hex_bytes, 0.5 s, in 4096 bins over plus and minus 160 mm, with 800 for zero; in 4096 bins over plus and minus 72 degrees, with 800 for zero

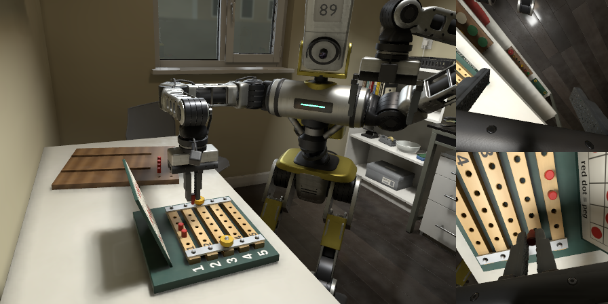R -71 383 717, 0 100 1, -92 0 -38, 11. L 348 165 720, 0 100 0, 90 0 -45, 110. Base. Camera 486, 1 35 94, 100 -4 0

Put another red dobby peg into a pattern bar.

8578028438058057F7FF0800800800800800800000800800800
